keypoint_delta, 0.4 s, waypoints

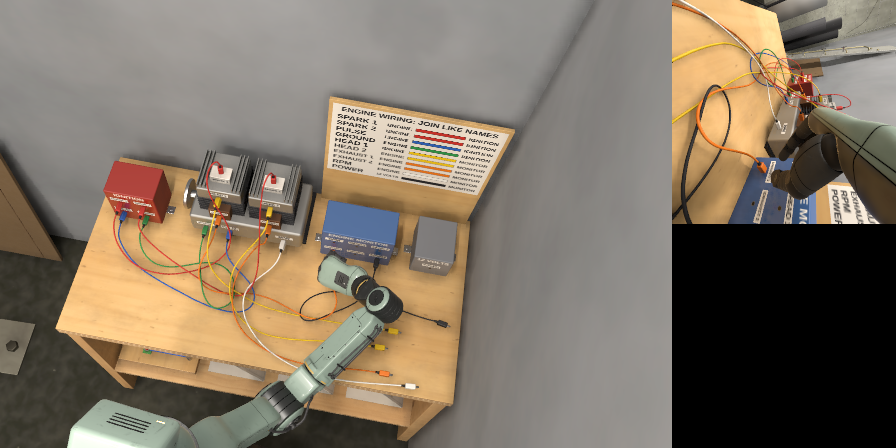R 104 1631 670, 11 75 65, -96 -8 26, 8, tips 20 37 148, 21 75 150, 8 54 81, -13 50 73. Base. Camera 1746, 5 90 44, 100 -6 0

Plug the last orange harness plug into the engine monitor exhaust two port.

R511434465558505456562504483t500500500i500501501m500500506r500498506 B500500500
